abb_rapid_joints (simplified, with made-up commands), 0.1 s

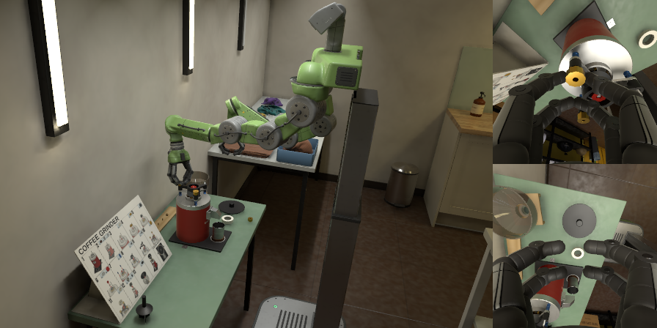R joints 10 -16 63 67 117 151 -85, 472 -266 1020, 0 0 -100, -98 -21 0, 20, tips 19 -18 131, 18 18 130, -18 18 130, -18 -18 130. L joints -16 44 27 17 129 127 -159, 595 73 993, -21 17 -96, -64 -77 1, 19, tips 18 18 147, 18 -17 147, -18 -6 142, -18 5 142. Torso joints 845. Base. Camera -52 1595 1811, 21 -89 -40, -96 -26 7
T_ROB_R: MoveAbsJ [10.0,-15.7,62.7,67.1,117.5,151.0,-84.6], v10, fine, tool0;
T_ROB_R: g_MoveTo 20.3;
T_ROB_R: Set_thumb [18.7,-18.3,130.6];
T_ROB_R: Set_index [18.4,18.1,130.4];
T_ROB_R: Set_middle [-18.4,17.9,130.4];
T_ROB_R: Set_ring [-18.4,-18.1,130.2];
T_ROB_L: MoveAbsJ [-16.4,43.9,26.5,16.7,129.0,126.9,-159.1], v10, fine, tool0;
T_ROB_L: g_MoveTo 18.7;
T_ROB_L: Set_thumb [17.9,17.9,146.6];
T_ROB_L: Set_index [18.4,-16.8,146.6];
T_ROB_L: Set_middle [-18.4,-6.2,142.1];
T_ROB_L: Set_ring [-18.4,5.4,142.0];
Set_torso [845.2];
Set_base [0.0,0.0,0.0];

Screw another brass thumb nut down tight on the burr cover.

T_ROB_R: MoveAbsJ [10.0,-15.7,62.6,67.1,117.5,151.0,-84.5], v10, fine, tool0;
T_ROB_R: g_MoveTo 20.1;
T_ROB_R: Set_thumb [18.7,-18.4,130.6];
T_ROB_R: Set_index [18.4,18.2,130.3];
T_ROB_R: Set_middle [-18.4,18.2,130.0];
T_ROB_R: Set_ring [-18.4,-18.2,130.1];
T_ROB_L: MoveAbsJ [-17.0,42.4,29.2,15.5,127.9,125.2,-166.5], v150, fine, tool0;
T_ROB_L: g_MoveTo 5.9;
T_ROB_L: Set_thumb [18.0,18.9,146.6];
T_ROB_L: Set_index [18.4,-17.8,146.6];
T_ROB_L: Set_middle [-18.4,-7.2,142.1];
T_ROB_L: Set_ring [-18.4,6.3,142.0];
Set_base [0.1,-0.1,0.0];
